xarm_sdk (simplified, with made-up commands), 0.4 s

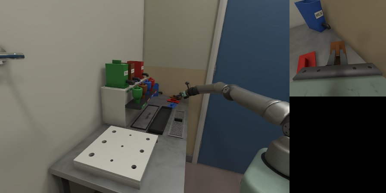R 854 -380 26, 87 5 -49, 5 -100 0, 13. Base. Camera 80 697 437, 72 -62 -31, -64 -77 3
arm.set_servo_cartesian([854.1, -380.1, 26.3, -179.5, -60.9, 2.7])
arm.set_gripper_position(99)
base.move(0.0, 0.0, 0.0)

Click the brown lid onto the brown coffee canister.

arm.set_servo_cartesian([849.0, -343.6, 78.9, -178.1, -59.2, 4.5])
arm.set_gripper_position(0)
